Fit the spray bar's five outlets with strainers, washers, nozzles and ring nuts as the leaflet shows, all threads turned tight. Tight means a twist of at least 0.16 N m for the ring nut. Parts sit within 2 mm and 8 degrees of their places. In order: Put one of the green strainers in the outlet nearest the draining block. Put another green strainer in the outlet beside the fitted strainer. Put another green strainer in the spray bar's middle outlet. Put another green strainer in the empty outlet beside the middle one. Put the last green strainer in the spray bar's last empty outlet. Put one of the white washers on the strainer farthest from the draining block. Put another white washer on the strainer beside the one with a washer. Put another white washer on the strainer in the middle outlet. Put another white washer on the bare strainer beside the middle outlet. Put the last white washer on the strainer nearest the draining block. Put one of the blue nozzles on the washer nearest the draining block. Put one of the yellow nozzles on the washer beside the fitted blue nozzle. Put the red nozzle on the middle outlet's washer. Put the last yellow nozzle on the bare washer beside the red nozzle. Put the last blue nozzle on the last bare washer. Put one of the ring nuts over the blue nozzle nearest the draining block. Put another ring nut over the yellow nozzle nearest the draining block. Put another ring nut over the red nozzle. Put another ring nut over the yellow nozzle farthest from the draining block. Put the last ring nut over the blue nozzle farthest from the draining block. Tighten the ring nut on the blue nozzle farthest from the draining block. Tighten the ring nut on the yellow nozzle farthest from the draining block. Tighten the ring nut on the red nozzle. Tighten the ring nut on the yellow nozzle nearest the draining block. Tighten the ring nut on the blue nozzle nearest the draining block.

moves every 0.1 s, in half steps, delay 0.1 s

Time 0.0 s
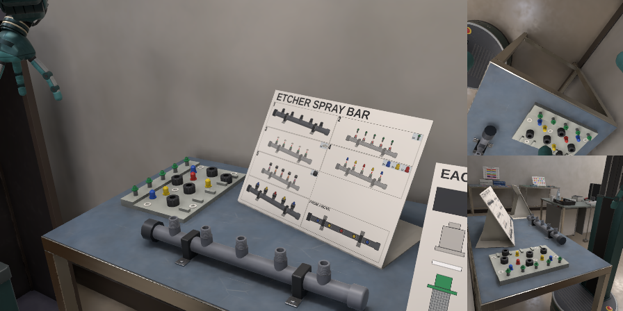C522 R366569533500600500555500584148t500416653i573542653m427542653e398506486

hold
R505498505500502500500t500506500i495497500m505497500
R515494511500506500500t500512500i490494500m510494500
R533494521500514502500t500511500i490494500m510494500
R554500531500520502500t500508500i491495500m509495500
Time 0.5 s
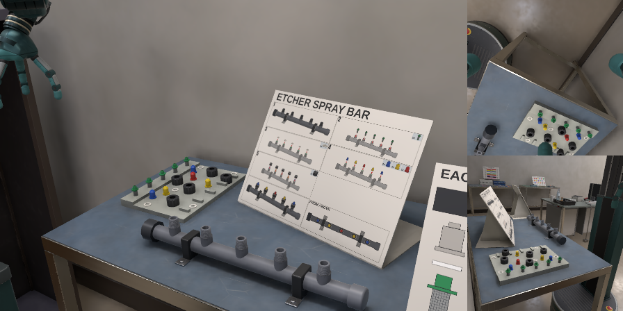C522 R368569535500600500557500582133t500425653i565537653m435537653e399504487

R579504540502528502500t500506500i491495500m509495500
R598506544504536499500t500505500i491495500m509495500
R614514542502544500500t500506500i491495500m509495500
R624516540500548500500t500507500i491495500m509495500
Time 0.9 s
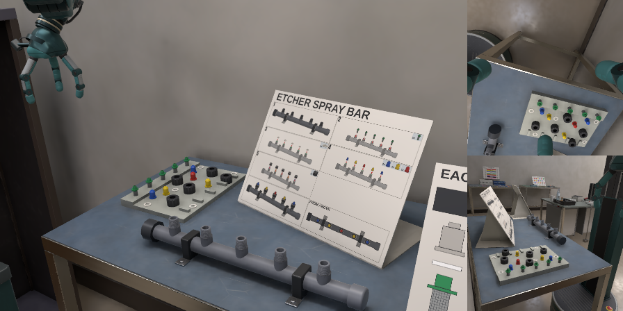C522 R386570544500600502575499566111t500433653i554531653m446531653e410506489

R629520529498550500500t500508500i490494500m510494500
R633520518498552500500t500508500i490494500m510494500
R634524503498554500500t500508500i490494500m510494500
R632526487500554498500t500508500i490494500m510494500
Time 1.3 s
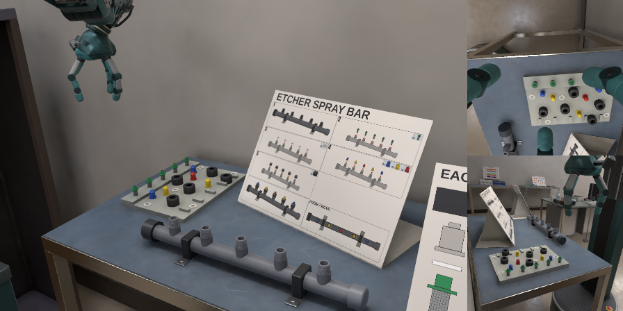C522 R414574549499600500594501533086t500443653i542524653m458524653e427511490

R628528467500554498500t500508500i489494500m511494500
R625530452500556500500t500510500i489494500m511494500
R615530436502554500500t500512500i489493500m511493500
R605530421502552498500t500512500i489493500m511493500
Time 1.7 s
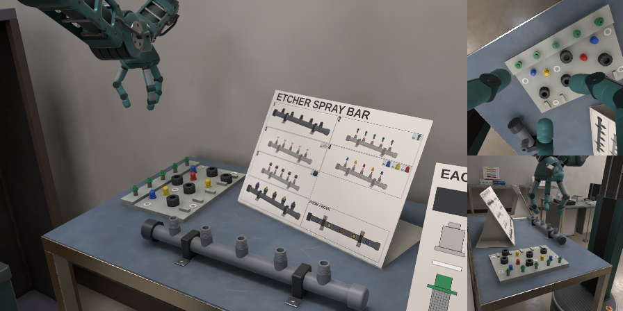C522 R442580541499600500600501492059t500455653i530517653m470517653e442530479

R595528409500552498500t500513499i489494499m511494499
R584528399500552500500t500513499i494497499m506497499
R574528389500550500500t500513500i496498500m504498500
R564528383498548498500t500506500i499499500m501499500
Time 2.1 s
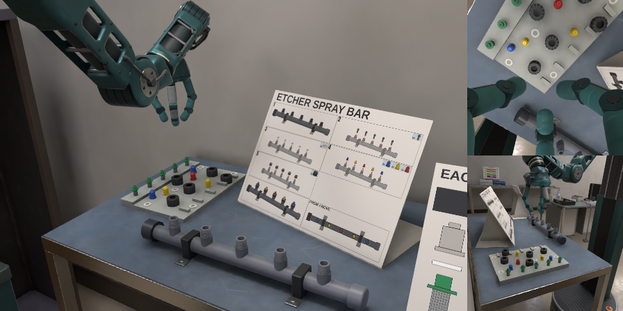C522 R462587521499600501589501455032t500471652i519511652m481511652e450548459

R551524386498542498500t500506497i489493495m511494495
R538522395500538498500t500503500i499500500m501500500
R528520414500530498500t500504499i496498498m504498498
R520516432498522500500t500510496i490494494m511494494
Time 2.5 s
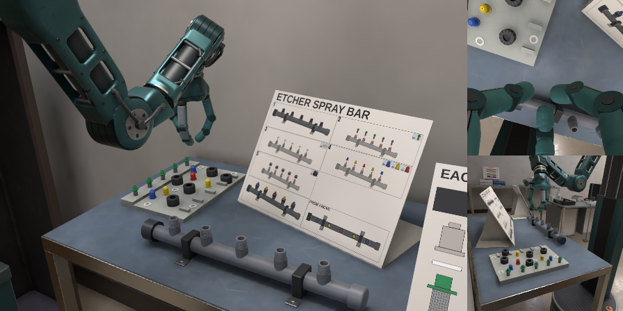C522 R472592497500600501571501429019t500479651i514508651m486508651e449560439

R512514452498516500500t500500501i503502502m497502502
R506512472498510498500t500500501i500500501m500500501
R501508487t500496503i508505504m491505504
hold
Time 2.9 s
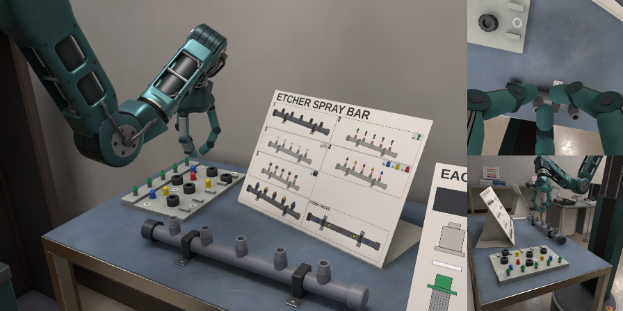C522 R474594488500600500563500422015t500482651i512507651m488507651e446564430

R500500500500500500500
hold
hold
B500500504
B500500516
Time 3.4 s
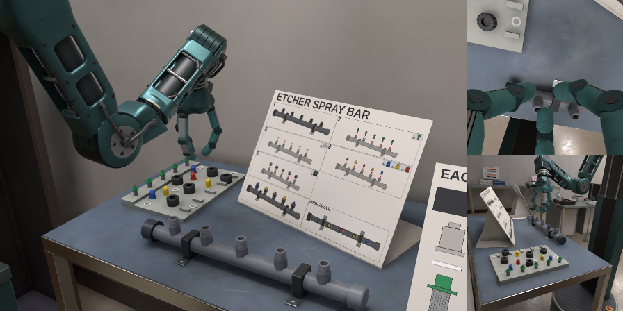C522 R474594488500600500563500422023t500480652i517510652m483510652e446564430

B500500533
R498500502 B500500548
B500500559
B500500567
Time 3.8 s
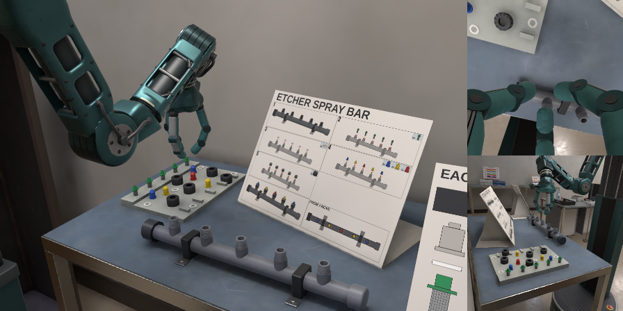C522 R466594493500600500569500428023t500480652i517510652m483510652e442564432

R498500500 B500500571
B500500570
B500500565
B500500556
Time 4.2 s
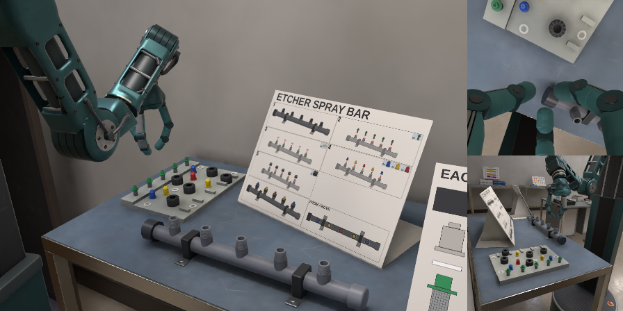C522 R444594501500600500583500444023t500480652i517510652m483510652e433564437

B500500545
B500500530
R502500500 B500500514
R504500499 B507500503
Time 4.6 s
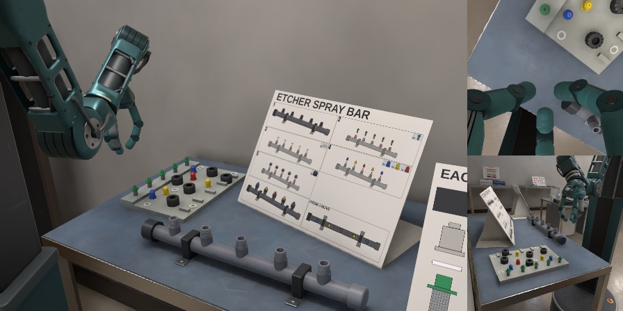C522 R428594504500600500590500456023t500480652i517510652m483510652e427564439

B522500499
B536500498
B544500499
B543500499
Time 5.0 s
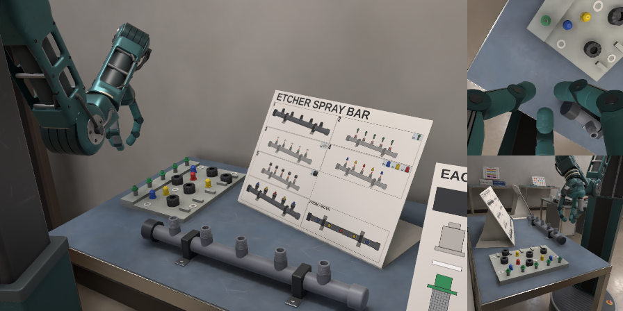C522 R429594510500600501590500456023t500480652i517510652m483510652e428564447

B534500499
B517500500
hold
hold
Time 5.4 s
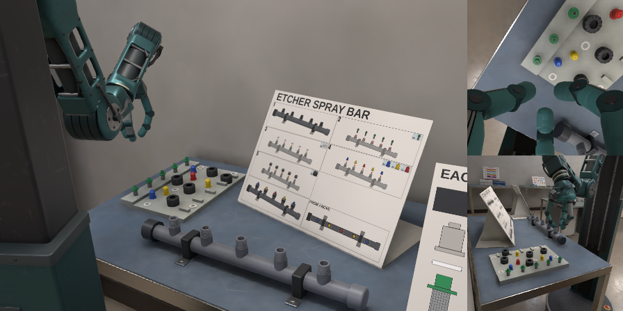C522 R432596528500600499590500456023t500480652i517510652m483510652e430564461

hold
hold
hold
hold
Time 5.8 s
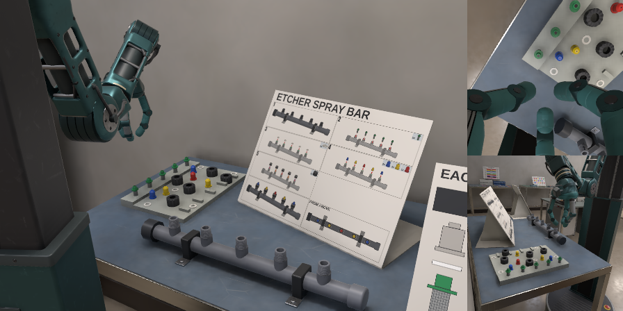C522 R431594525500600500590500456023t500480652i517510652m483510652e430564460

hold
hold
hold
hold
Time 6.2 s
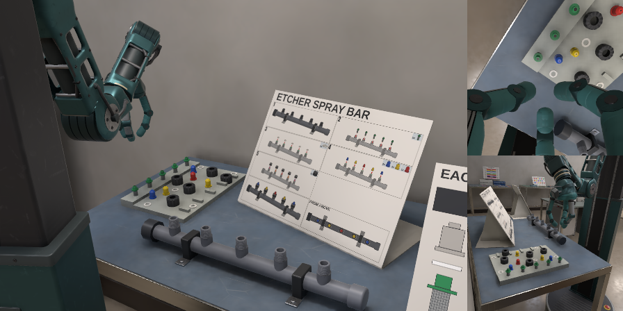C522 R431594526500600500590500456023t500480652i517510652m483510652e430564461

R501510504e500508500
R500524502e500524500
R500538500e500538500
R500544498e500544500
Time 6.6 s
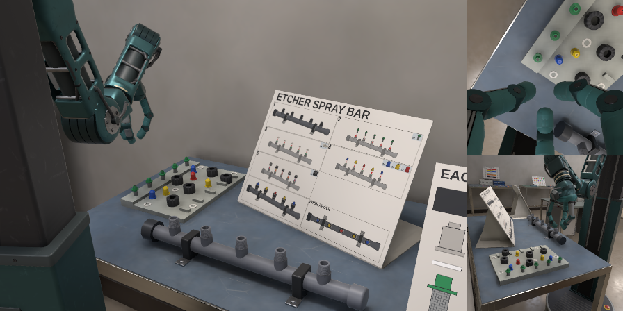C522 R431597526500600500590500456023t500480652i517510652m483510652e430566460

R500544498e500544500
R500536500e500540502
R500520502e500522502
hold
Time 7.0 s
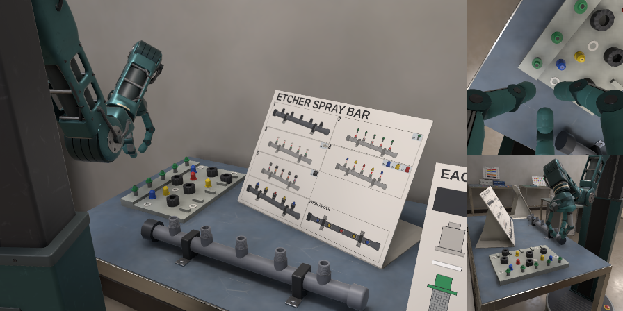C522 R431606525500600500590500456023t500480652i517510652m483510652e430576460

hold
R500500498
hold
hold
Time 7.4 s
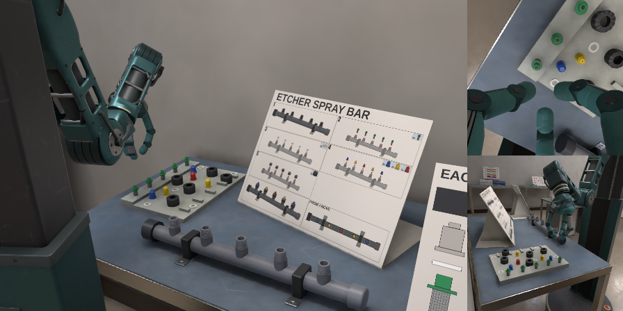C522 R431607526500600500590500456023t500480652i517510652m483510652e430576461

R498500500
R496498501500498500500
R494512499500496500500
R491534498500496500500
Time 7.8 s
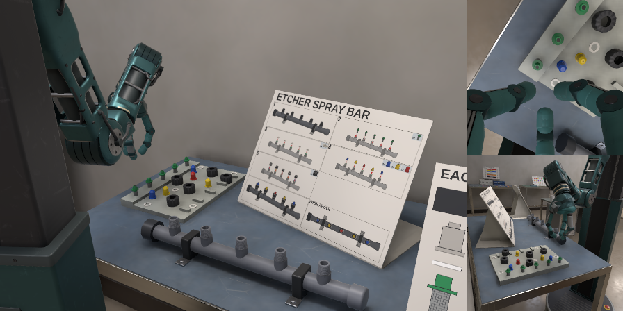C522 R431607526500600500590500457023t500480652i517510652m483510652e430576461

R489554498500496500500
R487564499500494500500
R490558500
R492546500500498500500
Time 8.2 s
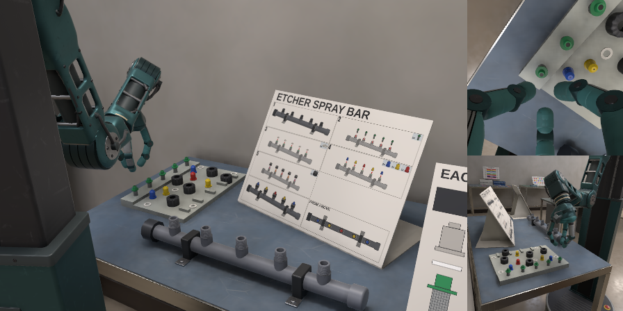C522 R429617525500600500592500460023t500480652i517510652m483510652e428577458

R496534499
R500522498
R500510500
hold
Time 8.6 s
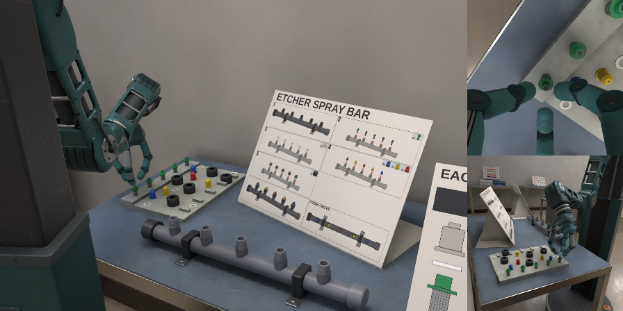C522 R428625525500600500592500461023t500480652i517510652m483510652e428578456

hold
R500516502
R500532502
R500536500
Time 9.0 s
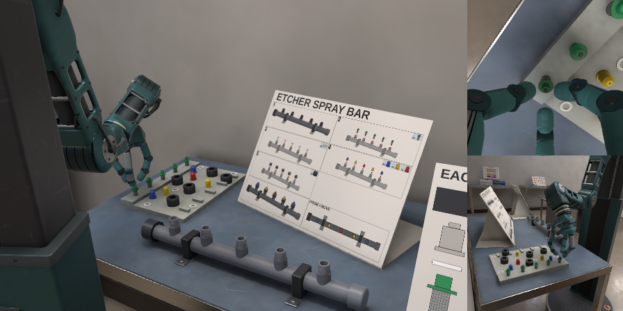C522 R428625525500600500592500461023t500480652i517510652m483510652e427578456

R500530500
R500520500
R500512500
hold
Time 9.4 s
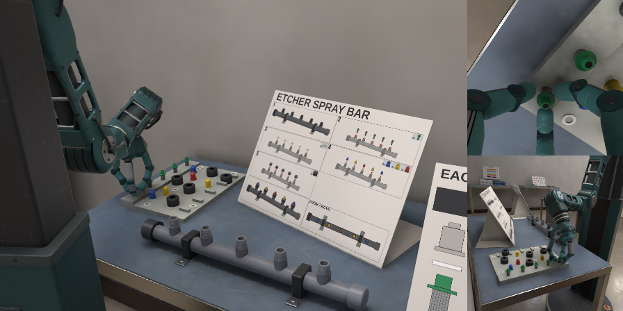C522 R428633526500600500592500461023t500480652i517510652m483510652e427578455

R500502500
hold
hold
Rt500505500i496498500m504498500
hold
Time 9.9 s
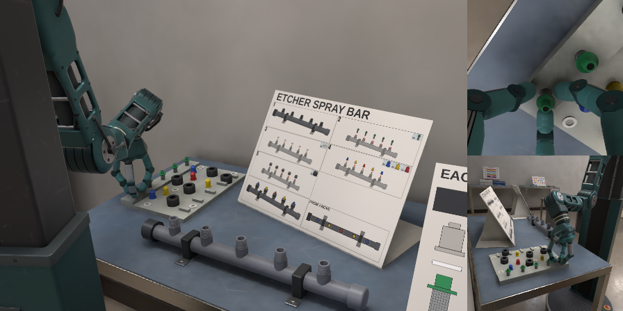C522 R428633526500600500592500461023t500480652i517510652m483510652e427578455

Rt500505500i496498500m504498500
Rt500505500i496498500m504498500
Rt500505500i496498500m504498500
Rt500505500i496498500m504498500
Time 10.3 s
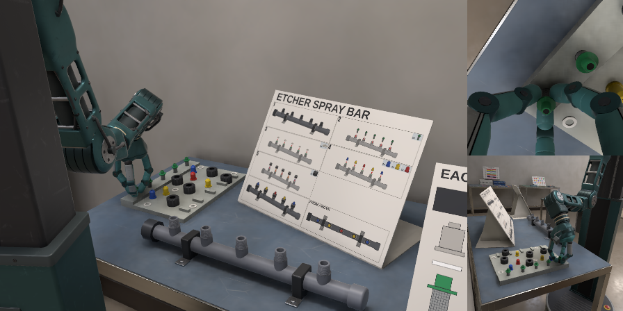C522 R428633526500600500592500461011t500487653i512507653m487507653e427578455

Rt500501499i498499499m502499499
Rt500504497i494497496m506497496
Rt500507496i491495494m509495494
hold
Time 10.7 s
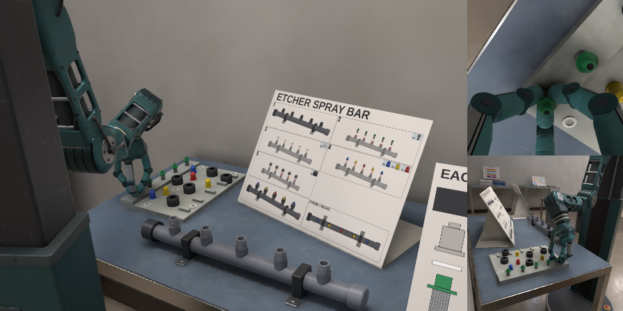C522 R428633526500600500592500461008t500488652i511506652m488507652e427578455

Rt500506497i493496496m507496496
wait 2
R500488500
R503476497
R510466481500504500500
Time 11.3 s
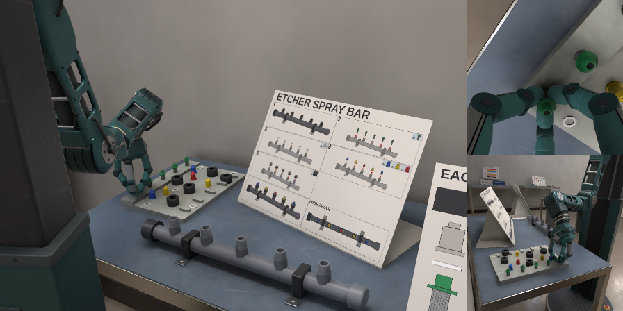C522 R428632526500600500592500461007t500489652i511506652m489506652e427578455

R518462463500510500500
R532462440500518500500
R544462421500526500500
R549462407498534500500
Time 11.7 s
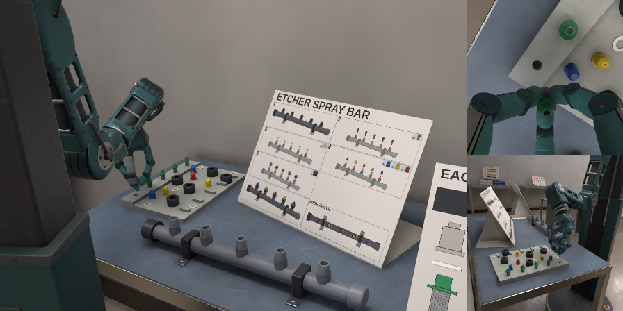C522 R432625518500600500589500454007t500489652i511506652m489506652e427580449

R552464402498540500500
R556466400498544498500
R555468398498548498500
R555468398498552498500
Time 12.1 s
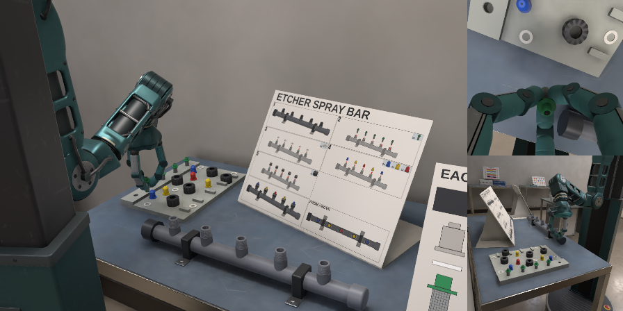C522 R442617501499600501575501434007t500489652i511506652m489506652e422581434

R555470398498556498500
R551476407498556498500
R545482416498554498500
R536488433498546498500
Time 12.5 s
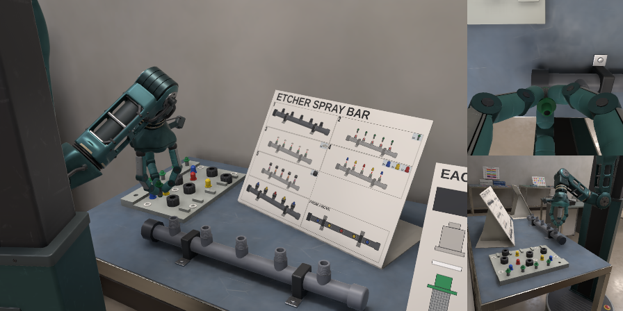C522 R455610477499600501540501408007t500489652i511506652m489506652e412580427

R528494449498536498500
R518504469498522498500
R509510486498510500500
R503508495498504500500
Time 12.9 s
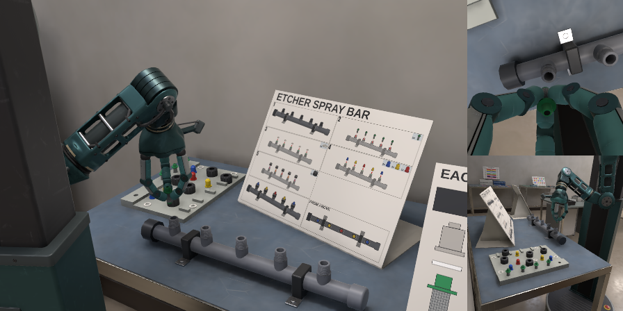C522 R461609466500600501514501401007t500489652i511506652m489506652e407580428

hold
hold
R500500500
R500502500
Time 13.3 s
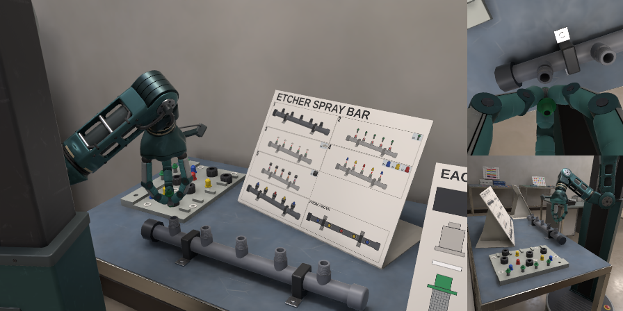C522 R461610465500600500513500401007t500489652i511506652m489506652e407580428

R502514502
R503528503
R500532502
R500530500
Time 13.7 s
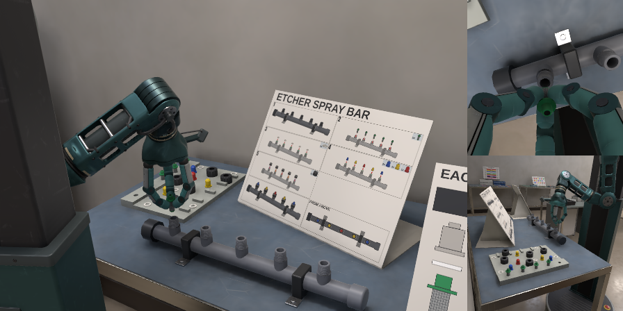C522 R461614465500600500513500401007t500489652i511506652m489506652e406580428

R500524500
R500520500
R500514500
R500510500
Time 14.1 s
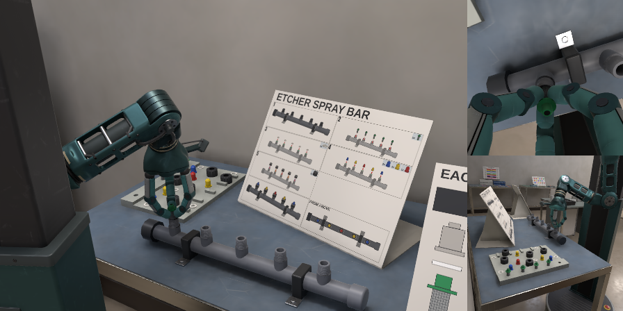C522 R461619465500600500513500401007t500489652i511506652m489506652e404579427

R500506500
hold
hold
R500502500500502500500t500503499i496498498m504498498
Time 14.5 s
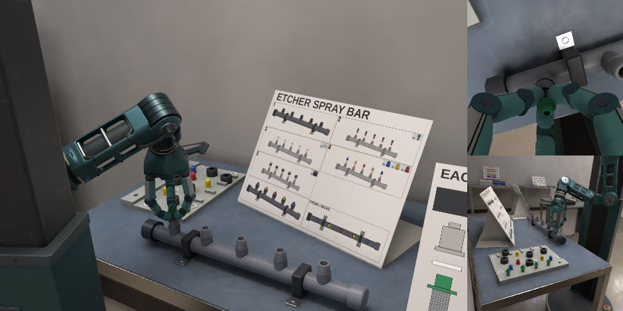C522 R461619465500600500513500401007t500489652i510506652m489506652e404579427

R500502500500504500500t500501500i499500500m501500500
R500506500500504500500t500499500i501501500m499500500
R500508500500504500500t500498500i502501500m499501500
R500506500500506500500t500498500i502501500m498501500
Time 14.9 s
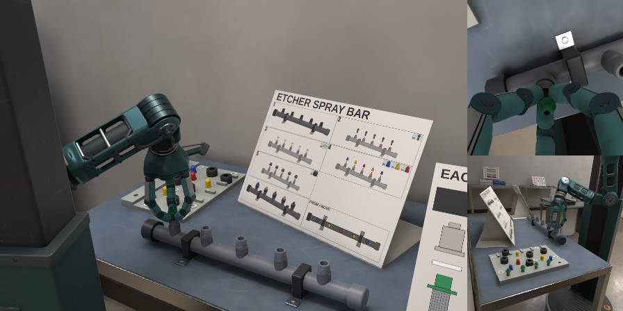C522 R461620466500600500510500401009t500489652i512507652m488507652e403579427

Rt500497500i502501500m498501500
R500494500t500492500i506503500m494503500
R499480504t500490501i507504501
R493470524500490500500t500494501i504502501m497502501
